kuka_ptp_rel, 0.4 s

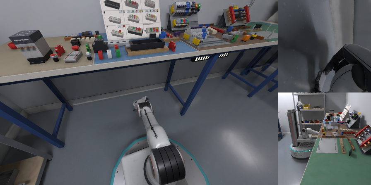R joints 7 100 42 -113 43 64, 785 -264 17, -11 -71 -70, 99 -15 1, 30, tips 19 31 176, 21 103 178, 9 62 91, -14 59 81, -31 59 74. Torso joints 29. Base. Head -19 45. Camera 19 130 1098, 67 -23 -71, -32 -95 0

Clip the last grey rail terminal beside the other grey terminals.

PTP_REL {A1 -0.02, A2 -3.66, A3 5.24, A4 -2.16, A5 0.43, A6 2.46}
GRIP(16.2)
SET_middle({middle_x 0.0, middle_y 1.1, middle_z -1.0})
SET_ring({ring_x 0.1, ring_y 1.0, ring_z -0.4})
